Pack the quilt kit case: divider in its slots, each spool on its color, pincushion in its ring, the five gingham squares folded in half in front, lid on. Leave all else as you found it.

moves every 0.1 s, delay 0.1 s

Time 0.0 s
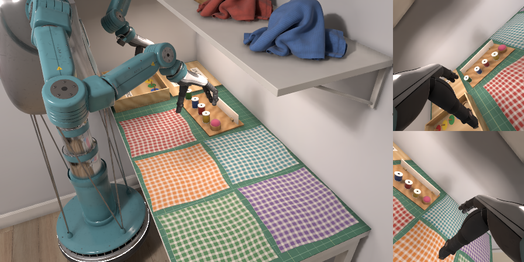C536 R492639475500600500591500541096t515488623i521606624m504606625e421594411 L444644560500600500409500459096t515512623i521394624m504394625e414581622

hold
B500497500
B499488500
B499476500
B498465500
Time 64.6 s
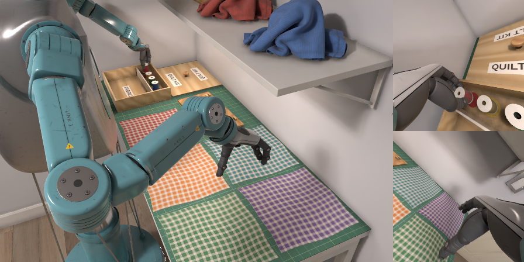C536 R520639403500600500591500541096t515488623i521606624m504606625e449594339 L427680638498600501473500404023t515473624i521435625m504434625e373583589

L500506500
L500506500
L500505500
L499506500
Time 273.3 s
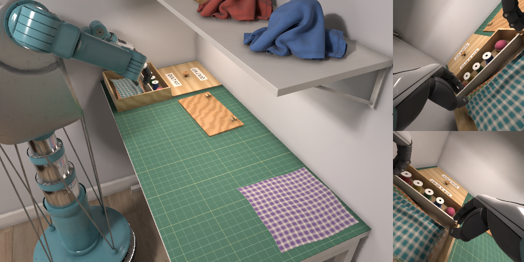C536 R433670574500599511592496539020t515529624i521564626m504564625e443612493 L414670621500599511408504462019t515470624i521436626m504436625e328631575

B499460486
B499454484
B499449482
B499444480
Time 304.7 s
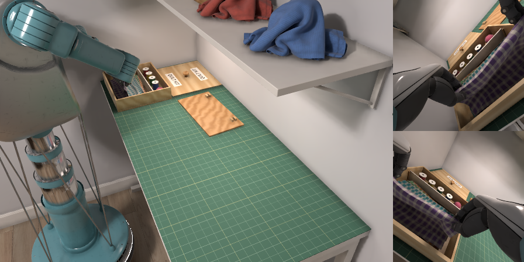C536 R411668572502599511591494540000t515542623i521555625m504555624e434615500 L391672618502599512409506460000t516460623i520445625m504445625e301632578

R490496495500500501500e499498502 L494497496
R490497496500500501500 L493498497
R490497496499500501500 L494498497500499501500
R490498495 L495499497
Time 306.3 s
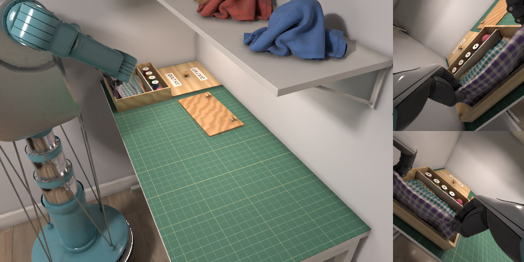C536 R405667569500599511591496540000t515542623i521555625m504555624e432616501 L387670616499599510409504459000t516460623i520445625m504445625e298632577

R507506503501500500500 L506504503501501499500
R506505503 L506504504
R506505503501500499500 L506504504501500499500
R506505503 L506503503
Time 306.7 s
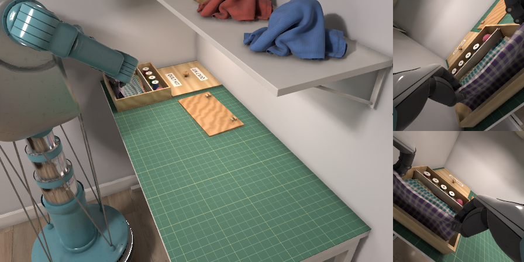C536 R408669570500599512591495540000t515542623i521555625m504555624e432616500 L389672617501599512408505460000t516460623i520445625m504445625e300632578

R506506503 L506503503501500499500
R506505503501501499500 L506504503500500498500
R506505503 L506504503
R506505503500500498500 L505504503501500499500
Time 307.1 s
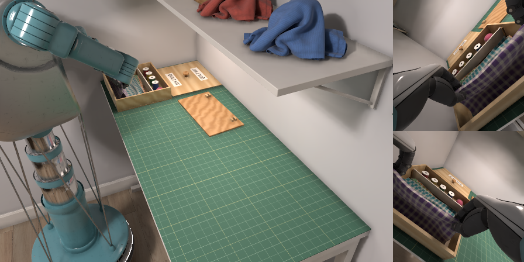C536 R410671572502599513592493539000t515542623i521555625m504555624e432616499 L392674619503599512409508460000t516460623i520445625m504445625e302632578

R507506503500500498500 L506504503501500499500
R506505503501500499500 L506504502
R506505503501500499500 L506504502501500499500
R507505503 L505504502
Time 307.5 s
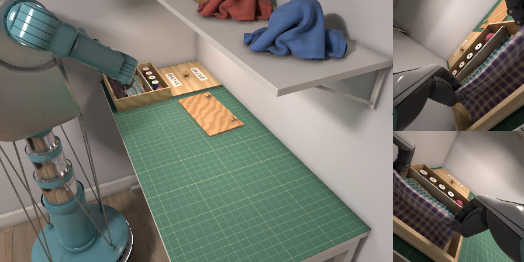C536 R413674573504599513591491539000t515542623i521555625m504555624e432616499 L395675620504599513409509460000t516460623i520445625m504445625e304633577

R507505503501500499500 L505504503500500499500
R506505503 L505504503500500498500
R505505503500500499500 L505504503
R503503502
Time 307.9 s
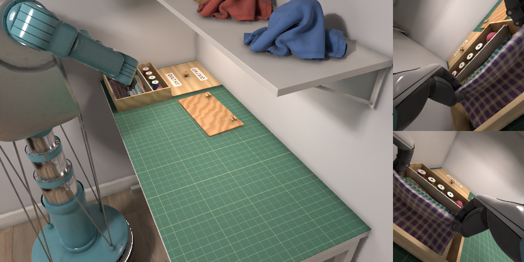C536 R416676574505599514591490539000t515542623i521555625m504555624e432617499 L397677621506599513409511460000t516460623i520445625m504445625e306633577

hold
hold
hold
R503502501 L501502500501501500500
R505504502501500499500 L503504501
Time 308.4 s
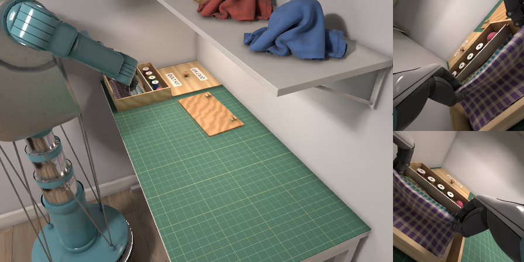C536 R417677575506599513591489539000t515542623i521555625m504555624e432617499 L398678621506599514409511461000t516460623i520445625m504445625e306633577

R506505502 L504505502500500499500
R506505503501500499500e501498502 L504504502500500499500
R506505503 L503505501501500499500
R506505503500501499500 L503505501
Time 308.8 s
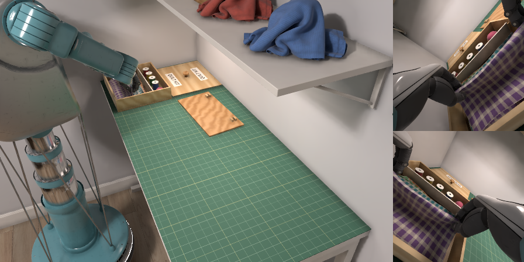C536 R419679576507599515591488539000t515542623i521555625m504555624e432616500 L399680622507599515409513461000t516460623i520445625m504445625e308633577

R505506502500500499500 L503505501500500499500
R505505503501500498500 L504505502500500499500
R505506503 L504506502501500499500
R505506503 L503506502501501499500
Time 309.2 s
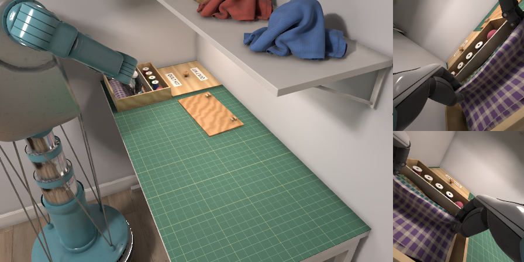C536 R422681577509598515591485539000t515542623i521555625m504555624e431617500 L401682622509598515409514461000t516460623i520445625m504445625e309634577

R505506502 L503506501
R505506502501500499500 L503505501500500499500
R504506502 L503505501
R504505502 L502505502501500499500
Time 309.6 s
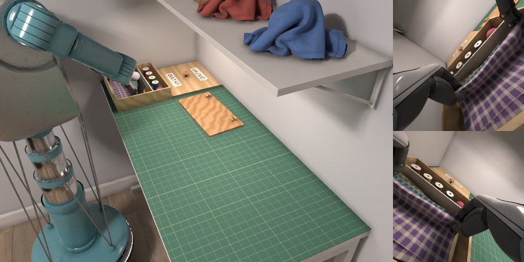C536 R424684578510598516591484539000t515542623i521555625m504555624e431617500 L402684623510598515409515462000t516460623i520445625m504445625e310634577

R503503501
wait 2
R500500500
L500500500
Rt501508497i499493497m500499499 Lt501489496i500508497m501502499
R501500501500500499500t500500499i500499499m500503500 L501499500t500497499i500501499m501498500
R501499501t500490501i500506500m500508501 L502499501499500500500t500507500i500494500m500493500
